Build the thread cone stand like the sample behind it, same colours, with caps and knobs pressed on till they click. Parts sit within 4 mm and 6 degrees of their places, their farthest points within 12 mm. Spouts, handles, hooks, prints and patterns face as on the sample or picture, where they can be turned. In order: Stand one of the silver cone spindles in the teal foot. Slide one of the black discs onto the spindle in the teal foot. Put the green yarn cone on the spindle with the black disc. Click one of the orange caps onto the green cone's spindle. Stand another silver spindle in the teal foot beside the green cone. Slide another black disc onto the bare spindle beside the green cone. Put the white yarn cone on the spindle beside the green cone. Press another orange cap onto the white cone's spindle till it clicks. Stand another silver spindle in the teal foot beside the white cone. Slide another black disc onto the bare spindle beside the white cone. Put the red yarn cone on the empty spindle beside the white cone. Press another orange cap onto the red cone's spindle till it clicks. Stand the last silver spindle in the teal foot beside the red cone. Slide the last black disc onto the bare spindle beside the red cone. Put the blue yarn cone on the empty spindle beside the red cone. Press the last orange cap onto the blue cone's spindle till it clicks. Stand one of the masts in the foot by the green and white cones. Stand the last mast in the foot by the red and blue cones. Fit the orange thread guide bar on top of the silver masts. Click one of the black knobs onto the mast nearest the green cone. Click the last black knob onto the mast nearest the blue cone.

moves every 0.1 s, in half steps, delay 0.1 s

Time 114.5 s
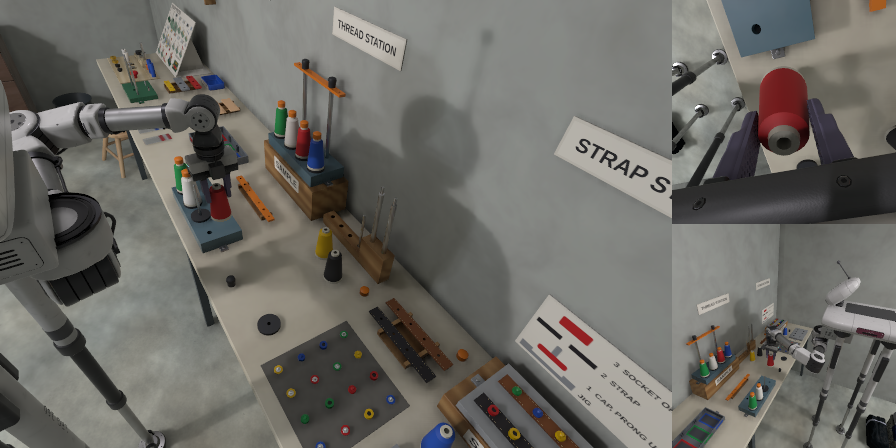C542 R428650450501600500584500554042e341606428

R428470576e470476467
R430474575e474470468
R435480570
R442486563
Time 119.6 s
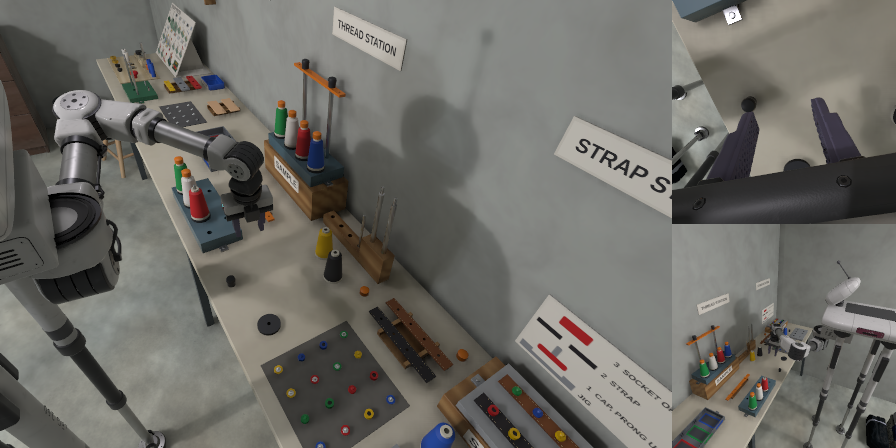C542 R456665429494599515590499544044e372598442

R596526459507506503500
R597528463507506503500e629514508
R598530468507506503500
R599534472507506503500
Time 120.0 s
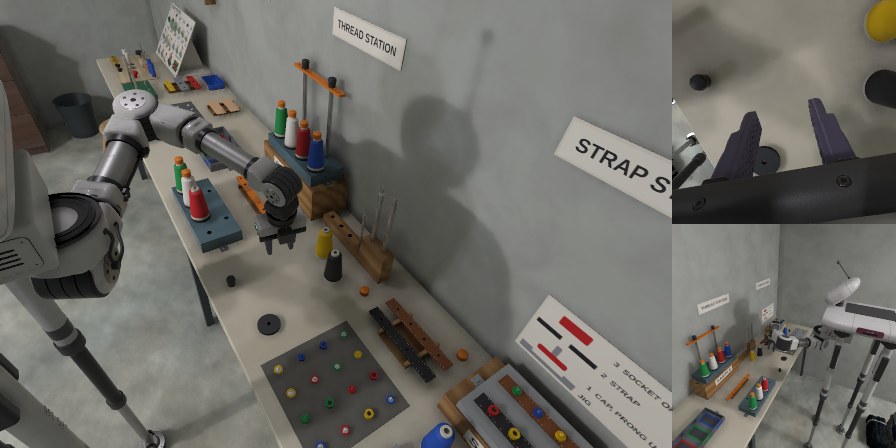C542 R478671419492598521592499540044e407600446

R597534477507506503500
R598536479507506503500
R599538485506506501500
R598540489506506501500
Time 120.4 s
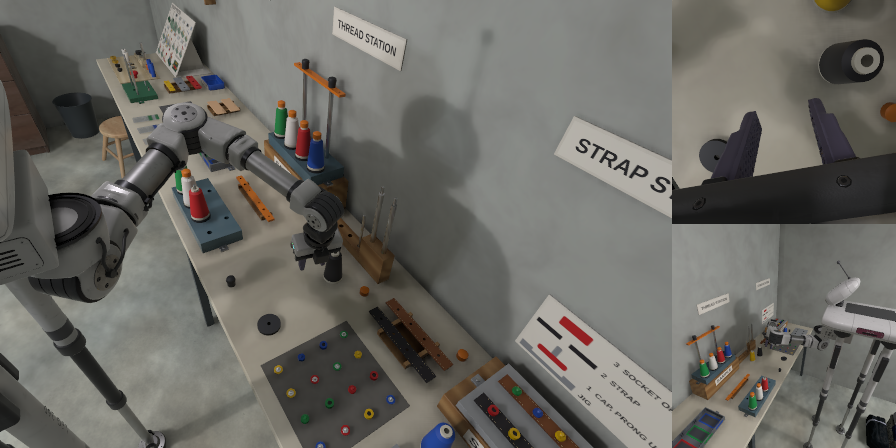C542 R497677415490596525593500537044e425603443

R599540495507506503500
R597542499507504503500
R590544504506504501500
R581546508504504501500
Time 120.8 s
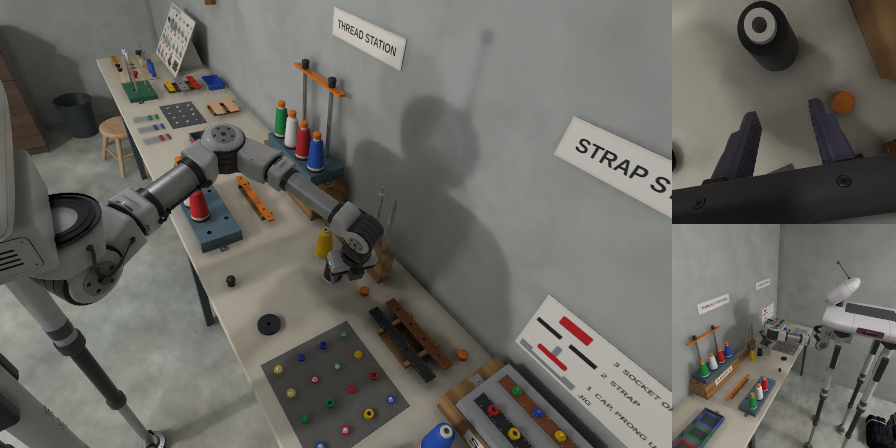C542 R518686414489595529594500533044e446610434

R561540512504504501500
R543532511
R520518509
R507506505
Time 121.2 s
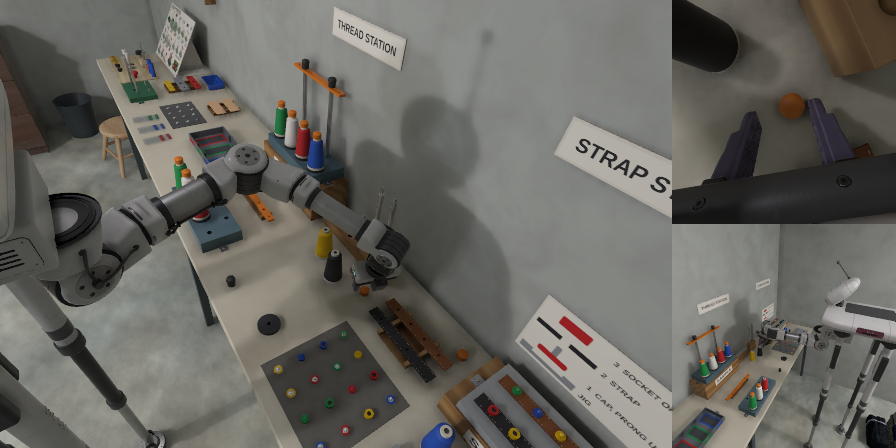C542 R532694415489594532595501531044e457616427

hold
hold
R499514504
R497528507
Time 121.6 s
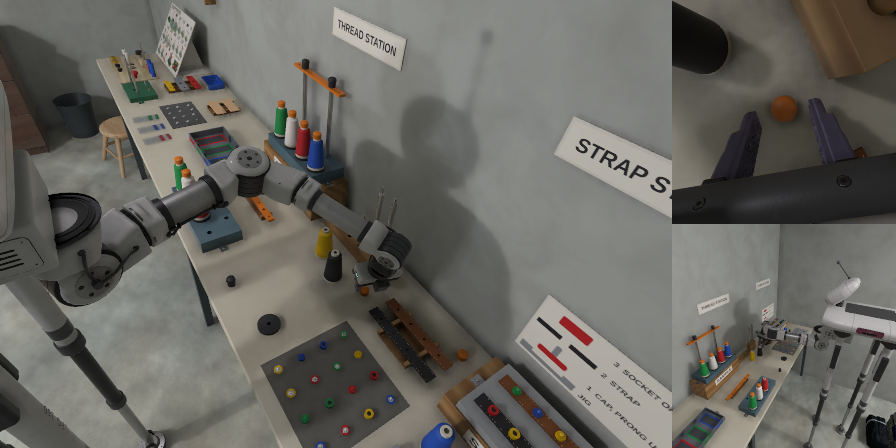C542 R532695416489594532595500531044e457617427

R497534505
R498528500
R500516500
R500506500
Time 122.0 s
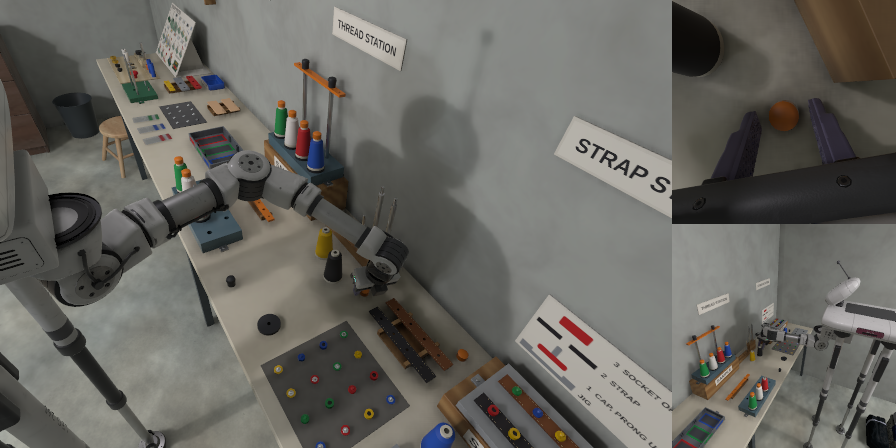C542 R532701417489594532595500531044e458620427

hold
hold
R500500500500500500460
R500500500500500500460
R500500500500500500460
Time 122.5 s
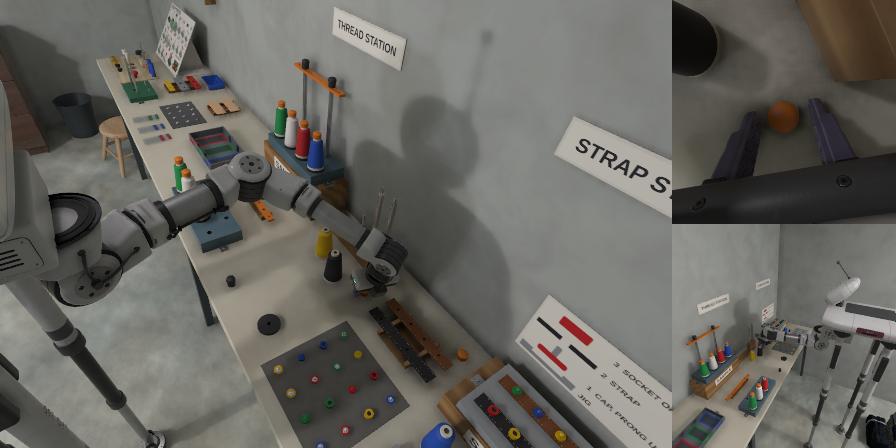C542 R532701417489594532595500531044e458620427

R500500500500500500465
hold
hold
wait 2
R496472501
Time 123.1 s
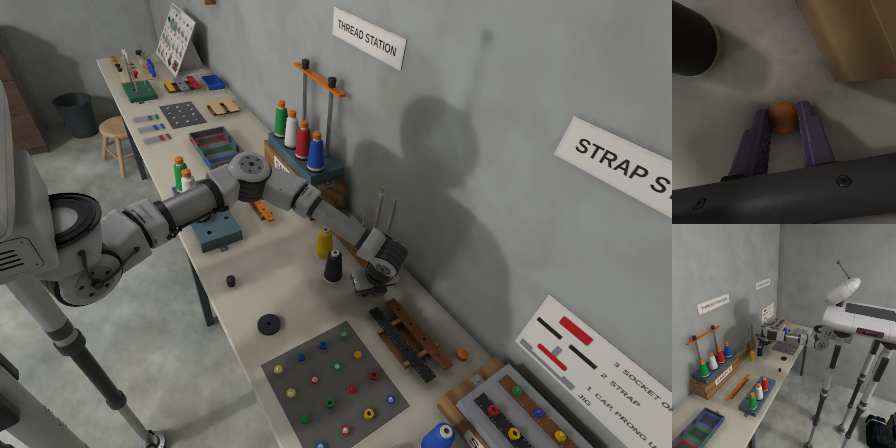C542 R532701417489594532595500531025e458620427

R488442500
R466420502500498500500
R440418503500496500500
R420424506500494500500
